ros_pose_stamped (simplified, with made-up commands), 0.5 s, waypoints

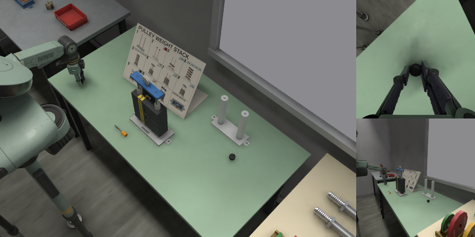R 540 406 26, 0 0 -100, 62 78 0, 28. Base. Camera 82 -828 1418, 39 42 -82, 72 -69 -1
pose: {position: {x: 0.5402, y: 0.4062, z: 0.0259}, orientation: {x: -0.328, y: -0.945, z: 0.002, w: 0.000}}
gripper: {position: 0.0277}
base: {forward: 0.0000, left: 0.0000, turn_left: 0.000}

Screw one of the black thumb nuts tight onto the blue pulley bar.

pose: {position: {x: 0.5439, y: 0.3921, z: 0.0812}, orientation: {x: -0.336, y: -0.942, z: 0.001, w: 0.000}}
gripper: {position: 0.0014}
base: {forward: 0.0000, left: 0.0001, turn_left: 0.000}
